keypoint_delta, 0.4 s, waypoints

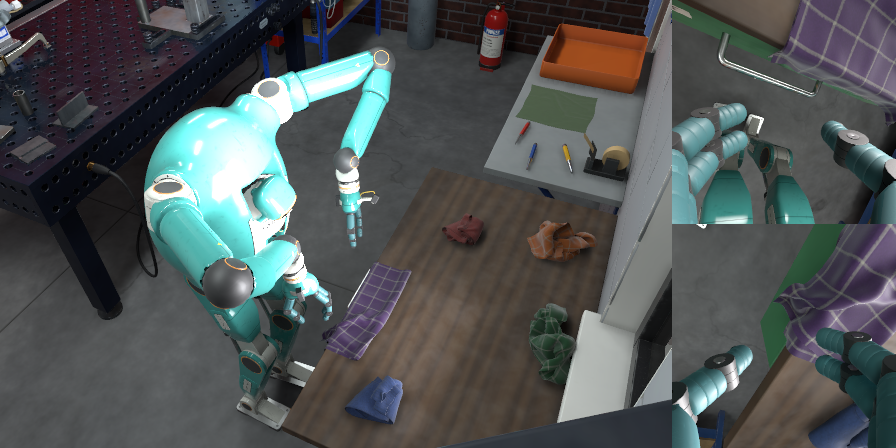R -114 1221 908, 21 97 -10, 97 -20 14, 47, tips 0 -33 146, 12 31 146, -12 32 147. L 1 1222 1189, 7 92 -38, -12 -37 -92, 56, tips 0 37 146, 12 -36 147, -12 -36 147. Base. Camera 2078, -3 70 71, 100 4 0

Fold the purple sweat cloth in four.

R491511506518497478520490504t500500500i500500500m500500500 L498517512476484481549485462t500500500i500500500m500500500
